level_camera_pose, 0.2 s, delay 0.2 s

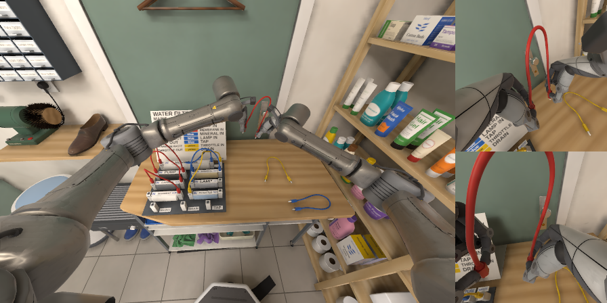R 147 455 608, -60 80 9, 32 14 94, 0, tips 18 39 122, 20 63 123, 7 48 68, -11 46 61. L 76 402 577, 21 97 -11, -23 -6 -97, 0, tips 18 -39 122, 19 -63 123, 7 -48 68, -11 -47 60. Base. Head 3 43. Camera 1535, 0 69 73, 100 0 0
R537614402440580509532514594000t500500500i500500500m500500500r500500500 L519600394521597489477494403000t500500500i500500500m500500500r500500500 B500500500 E500500

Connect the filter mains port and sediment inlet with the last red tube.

R511604387444582507528511595000t503527487i504475484 L492595382525595484466493406000t502473486i505524486r500501500
